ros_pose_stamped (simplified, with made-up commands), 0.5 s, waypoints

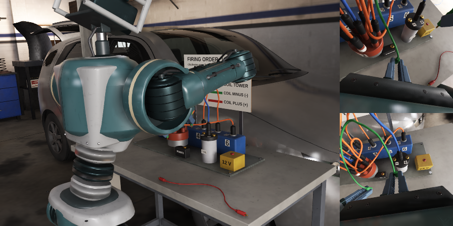R 436 82 1018, 68 5 -73, 8 -100 0, 10. L 410 208 947, 54 -40 -74, -60 -80 -1, 10. Base. Camera -452 -814 1330, 64 73 -22, 74 -67 -5
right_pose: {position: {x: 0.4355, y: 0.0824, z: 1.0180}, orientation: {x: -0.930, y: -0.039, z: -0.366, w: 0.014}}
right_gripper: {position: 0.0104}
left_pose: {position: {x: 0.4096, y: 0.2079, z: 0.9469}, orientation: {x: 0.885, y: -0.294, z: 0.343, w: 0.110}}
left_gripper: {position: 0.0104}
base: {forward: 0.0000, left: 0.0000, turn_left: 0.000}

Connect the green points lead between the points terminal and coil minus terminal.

right_pose: {position: {x: 0.5114, y: 0.1003, z: 0.9953}, orientation: {x: -0.927, y: 0.019, z: -0.374, w: -0.004}}
right_gripper: {position: 0.0004}
left_pose: {position: {x: 0.4785, y: 0.1783, z: 0.9207}, orientation: {x: 0.900, y: -0.228, z: 0.360, w: 0.091}}
left_gripper: {position: 0.0004}
base: {forward: 0.0000, left: 0.0001, turn_left: 0.000}
